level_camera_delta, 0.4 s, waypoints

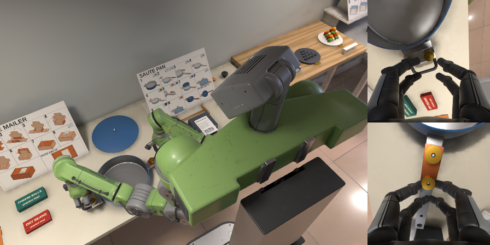R -139 1156 775, 0 100 0, -71 0 70, 18, tips 18 -17 146, 18 17 145, -18 5 145, -18 -4 145. L -458 1123 525, 0 100 0, 24 0 -97, 33, tips 18 24 146, 18 -25 146, -18 -24 147, -18 24 147. Base. Camera 2041, -3 77 64, 100 3 0

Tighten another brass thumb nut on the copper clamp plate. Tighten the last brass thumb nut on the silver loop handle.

R496498498500500500502t500499500i500501500m500501500r500498500 L498500500500500500499t500500500i500500500m500501500r500500500 B500500500
